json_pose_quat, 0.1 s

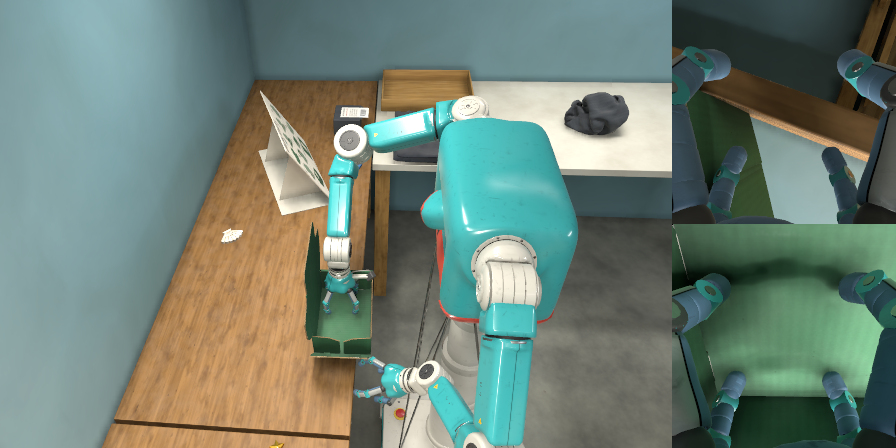R 368 -69 836, -3 0 -100, 68 73 -2, 90, tips 0 -51 123, 52 0 123, 0 52 123, -52 0 123. L 276 185 822, 72 -33 -61, -41 52 -75, 89, tips 0 52 123, 51 0 123, 0 -50 124, -51 0 123. Base. Camera 249 984 2102, 9 -74 -67, -100 -8 -4
{"right": {"position": [0.368, -0.069, 0.836], "rotation": [0.013, -0.366, -0.930, 0.007], "gripper": 0.090, "thumb": [0.000, -0.051, 0.123], "index": [0.052, 0.000, 0.123], "middle": [0.000, 0.052, 0.123], "ring": [-0.052, 0.000, 0.123]}, "left": {"position": [0.276, 0.185, 0.822], "rotation": [0.292, -0.365, 0.821, -0.328], "gripper": 0.089, "thumb": [0.000, 0.052, 0.123], "index": [0.051, 0.000, 0.123], "middle": [0.000, -0.050, 0.124], "ring": [-0.051, 0.000, 0.123]}, "base": [0.000, 0.000, 0.000]}

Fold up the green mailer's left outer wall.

{"right": {"position": [0.365, -0.073, 0.826], "rotation": [0.024, -0.365, -0.930, 0.027], "gripper": 0.093, "index": [0.053, 0.000, 0.123], "middle": [0.000, 0.056, 0.125], "ring": [-0.050, 0.000, 0.123]}, "left": {"position": [0.283, 0.171, 0.835], "rotation": [0.245, -0.364, 0.838, -0.325], "gripper": 0.091, "thumb": [0.000, 0.052, 0.124], "index": [0.052, 0.000, 0.123], "middle": [0.000, -0.054, 0.123], "ring": [-0.052, 0.000, 0.123]}}
